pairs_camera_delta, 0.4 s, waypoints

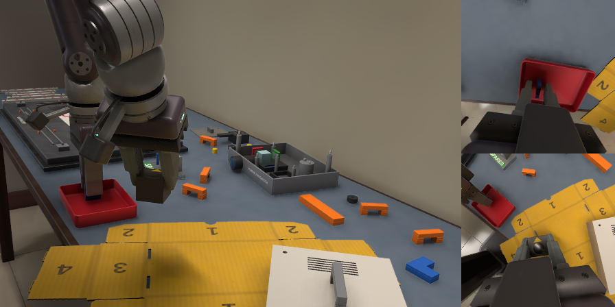R -101 29 608, 2 70 72, 99 11 -13, 36. L -253 57 831, -5 95 31, 49 29 -82, 26. Base. Camera 360, 6 -95 -31

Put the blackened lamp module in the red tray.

R: position x=-5 y=-7 z=+5 rotation rx=-0.3 ry=-1.4 rz=-0.7 grip=-10 | L: position x=+1 y=-10 z=-2 rotation rx=+0.1 ry=+0.1 rz=-0.1
